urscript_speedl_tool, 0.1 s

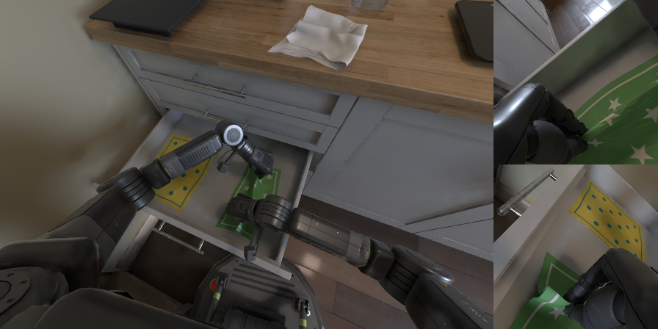R -65 629 130, 0 100 0, -90 0 43, 0, tips 13 38 125, 22 47 124, 5 50 126, -12 47 122, -28 49 109. L 10 630 286, 0 100 0, -94 0 35, 0, tips 14 -39 125, 24 -47 125, 4 -49 125, -13 -47 122, -28 -48 109. Base. Head 14 46. Camera 1155, -6 88 47, 100 7 0

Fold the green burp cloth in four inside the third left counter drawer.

speedl(in_tool([-0.001, 0.001, -0.064, 0.00, 0.00, 0.00]), a=5) # right
rq_move(255) # right
set_thumb([0.000, 0.000, 0.000]) # right
set_index([0.000, 0.000, 0.000]) # right
set_middle([0.000, 0.000, 0.000]) # right
set_ring([0.000, 0.000, 0.000]) # right
set_little([0.000, 0.000, 0.000]) # right
speedl(in_tool([-0.002, 0.006, -0.072, 0.00, 0.00, 0.00]), a=5) # left
rq_move(255) # left
set_thumb([0.000, 0.000, 0.000]) # left
set_index([0.000, 0.000, 0.000]) # left
set_middle([0.000, 0.000, 0.000]) # left
set_ring([0.000, 0.000, 0.000]) # left
set_little([0.000, 0.000, 0.000]) # left
set_base([0.000, 0.000, 0.00])
set_head([0.00, 0.00])
